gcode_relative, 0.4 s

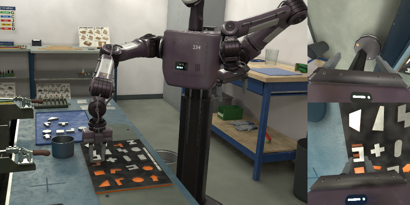R 625 -213 43, 0 0 -100, -64 77 0, 33. L 267 236 281, -25 8 -96, 64 -73 -23, 110. Base. Camera 1763 435 621, -91 -34 -26, -36 93 4

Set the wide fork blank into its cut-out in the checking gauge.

T1 G91 G1 X-0.3 Y-1.2 Z-1.1 A-0.1 B-0.2 C0.0 S1.1
T2 G91 G1 X-0.4 Y-0.5 Z0.2
